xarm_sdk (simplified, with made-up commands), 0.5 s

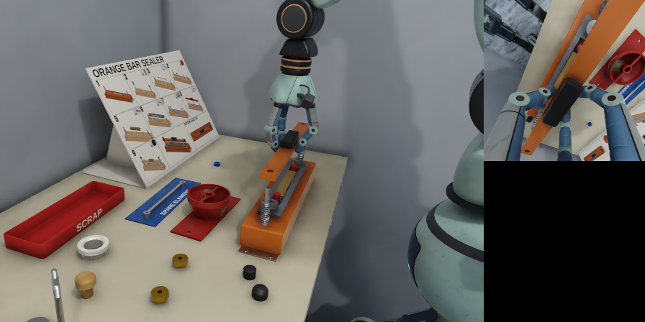R 327 -2 154, -1 0 -100, 99 16 -1, 36, tips 0 -24 148, 22 15 146, -23 15 147. Base. Camera 51 748 437, 42 -82 -38, -88 -48 7
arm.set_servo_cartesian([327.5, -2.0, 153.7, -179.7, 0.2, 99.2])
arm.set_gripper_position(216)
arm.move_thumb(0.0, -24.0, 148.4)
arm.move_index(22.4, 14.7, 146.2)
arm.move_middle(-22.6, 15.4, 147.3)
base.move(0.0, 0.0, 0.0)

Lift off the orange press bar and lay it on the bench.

arm.set_servo_cartesian([327.9, 15.3, 174.5, -179.6, 0.2, 99.7])
arm.set_gripper_position(127)
arm.move_thumb(0.0, -10.8, 143.2)
arm.move_index(21.3, 7.7, 144.7)
arm.move_middle(-18.6, 7.0, 145.1)
